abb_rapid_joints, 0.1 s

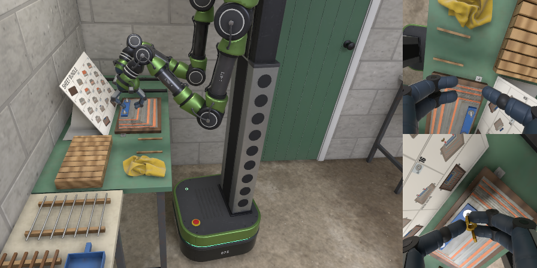R joints 14 -3 125 32 -91 138, 464 -254 917, 5 2 -100, -79 -61 -5, 6, tips 0 -13 128, 12 7 130, -12 12 131. L joints -27 2 132 -19 -97 -160, 444 76 979, 1 0 -100, 100 3 1, 33, tips 0 25 129, 12 -24 131, -12 -24 130. Torso joints 622. Base. Camera 437 1182 1583, -22 -80 -56, -97 23 5
T_ROB_R: MoveAbsJ [14.3,-3.4,125.5,32.0,-91.3,137.6], vmax, fine, tool0;
T_ROB_R: g_MoveTo 5.9;
T_ROB_R: Set_thumb [0.0,-13.2,127.9];
T_ROB_R: Set_index [11.5,7.5,129.8];
T_ROB_R: Set_middle [-11.5,12.2,130.7];
T_ROB_L: MoveAbsJ [-26.9,2.5,131.8,-18.6,-97.3,-159.7], vmax, fine, tool0;
T_ROB_L: g_MoveTo 32.5;
T_ROB_L: Set_thumb [0.0,25.5,129.3];
T_ROB_L: Set_index [11.5,-24.3,130.7];
T_ROB_L: Set_middle [-11.5,-23.9,130.3];
Set_torso [621.7];
Set_base [0.0,0.0,0.0];

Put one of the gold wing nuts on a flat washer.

T_ROB_R: MoveAbsJ [9.4,-4.1,124.3,28.2,-90.3,140.3], vmax, fine, tool0;
T_ROB_R: g_MoveTo 0.0;
T_ROB_R: Set_thumb [0.0,-9.2,125.9];
T_ROB_R: Set_index [11.5,5.5,128.1];
T_ROB_R: Set_middle [-11.5,6.5,127.8];
T_ROB_L: Set_thumb [0.0,25.6,129.2];
T_ROB_L: Set_index [11.5,-24.1,130.8];
T_ROB_L: Set_middle [-11.5,-24.0,130.2];
